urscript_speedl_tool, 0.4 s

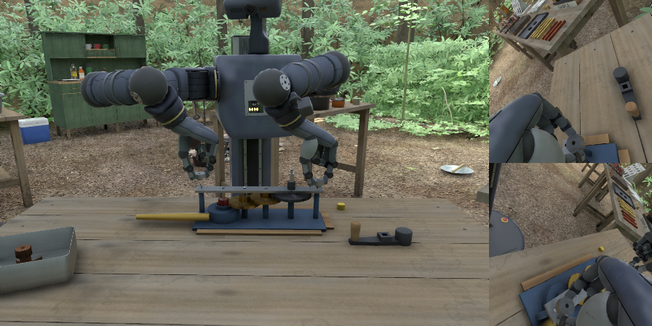R -102 243 782, 0 100 0, 86 0 50, 9, tips 15 30 124, 16 63 125, 7 45 63, -10 42 56, -22 41 51. L 155 249 747, 1 100 0, -93 1 -35, 9, tips 15 -30 124, 15 -63 125, 7 -45 63, -10 -42 56, -22 -42 51. Base. Camera 360, 0 27 96, 100 1 0

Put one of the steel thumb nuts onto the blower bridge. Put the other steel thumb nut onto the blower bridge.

speedl(in_tool([0.001, -0.001, 0.006, -0.02, 0.01, -0.01]), a=5) # right
rq_move(255) # right
set_thumb([0.000, 0.000, 0.000]) # right
set_index([0.000, 0.000, 0.000]) # right
set_middle([0.000, 0.000, 0.000]) # right
set_ring([0.000, 0.000, 0.000]) # right
set_little([0.000, 0.000, 0.000]) # right
speedl(in_tool([-0.042, -0.023, -0.020, -0.01, -0.01, -0.60]), a=5) # left
rq_move(255) # left
set_thumb([0.000, 0.000, 0.000]) # left
set_index([0.000, 0.000, 0.000]) # left
set_middle([0.000, 0.000, 0.000]) # left
set_ring([0.000, 0.000, 0.000]) # left
set_little([0.000, 0.000, 0.000]) # left
set_base([0.000, 0.000, 0.000])
